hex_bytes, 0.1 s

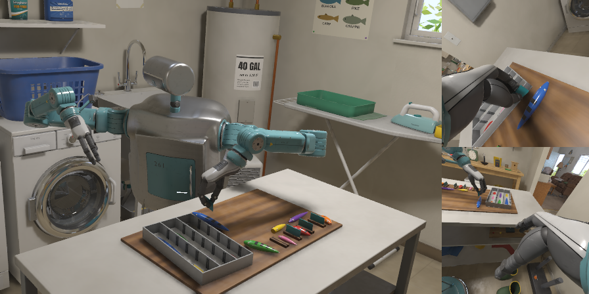R -379 522 1462, 45 88 13, 27 0 -96, 96, tips 15 -12 123, 21 106 124, 4 106 125. L 13 588 1280, -4 100 -3, 88 5 47, 0, tips 16 -47 122, 23 -60 124, 6 -60 124. Base. Camera 674, 2 31 95, 100 -7 0

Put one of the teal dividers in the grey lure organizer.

80080080080080080000080080080080080080080080080077F7C780380F7E367FFFF800800800800800800800800800800800800
